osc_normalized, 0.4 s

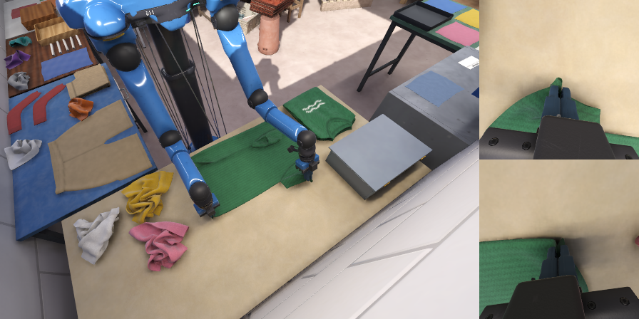R 594 -220 835, 5 0 -100, 1 -100 0, 6. L 703 245 869, 34 0 -94, 1 -100 0, 5. Base. Camera 948 -224 1792, -47 23 -85, 53 85 -6

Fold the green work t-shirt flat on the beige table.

[-0.075, -0.003, 0.123, 0.004, -0.083, 0.000, 0.85, -0.196, -0.004, 0.278, 0.006, -0.043, -0.001, 0.85, 0.000, 0.000, 0.000]
